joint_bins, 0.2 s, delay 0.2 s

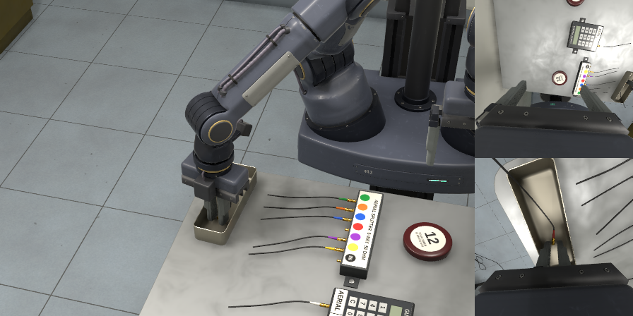R joints -39 49 -80 106 38 56 146, 421 -330 18, 0 0 -100, 30 95 0, 13. L joints -34 30 -9 62 -14 97 25, 485 80 272, 0 0 -100, 0 -100 0, 110. Torso joints 423. Camera 1387 -39 1038, -73 -19 -66, -22 98 -4

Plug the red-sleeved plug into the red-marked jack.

125 130 122 130 131 131 141 30 128 128 128 128 128 128 128 255 128
